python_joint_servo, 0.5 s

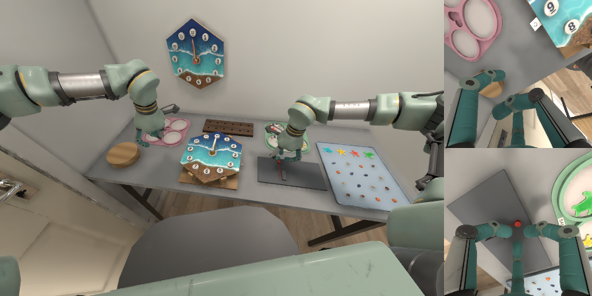R joints 102 58 -119 112 -115 84 -77, 442 -321 46, 0 0 -100, 27 -96 0, 22, tips 0 -19 133, 16 10 133, -17 9 133. L joints 105 31 -105 101 -122 106 -85, 519 175 151, 10 17 -98, -49 -85 -19, 46, tips 0 -28 102, 28 -16 147, -28 -16 147. Torso joints 373. Base. Camera 103 -14 554, 64 -10 -76, -15 -99 0
right.servo_j([1.780, 1.004, -2.069, 1.953, -2.005, 1.458, -1.340])
right.gripper.move(0.022)
right.move_thumb(0.000, -0.019, 0.133)
right.move_index(0.016, 0.010, 0.133)
right.move_middle(-0.017, 0.009, 0.133)
left.servo_j([1.829, 0.545, -1.827, 1.768, -2.123, 1.851, -1.487])
left.gripper.move(0.046)
left.move_thumb(0.000, -0.028, 0.102)
left.move_index(0.028, -0.016, 0.147)
left.move_middle(-0.028, -0.016, 0.147)
torso.move(0.373)
base.move(0.000, 0.000, 0.000)

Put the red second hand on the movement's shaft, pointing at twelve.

right.servo_j([1.735, 1.004, -2.065, 1.943, -2.026, 1.424, -1.278])
right.gripper.move(0.021)
left.servo_j([1.829, 0.545, -1.827, 1.770, -2.123, 1.851, -1.486])
left.move_index(0.027, -0.016, 0.147)
left.move_middle(-0.028, -0.017, 0.147)
